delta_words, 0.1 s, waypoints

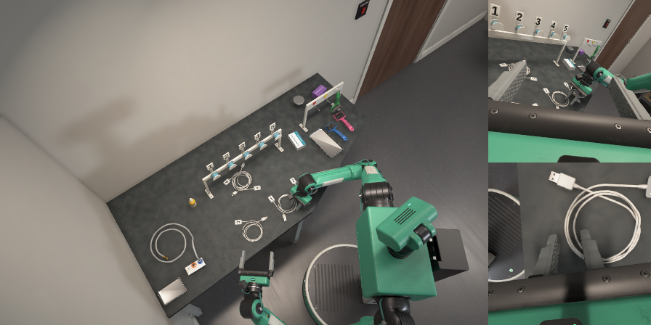R 171 1745 652, -25 94 -24, -71 -1 70, 29. L -30 1390 311, 13 7 99, 96 -26 -11, 110. Camera 2578, -5 88 47, 100 6 0

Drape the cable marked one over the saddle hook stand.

R left 2 down 18 near 2 tipaway 0 L right 0 tipaway 0
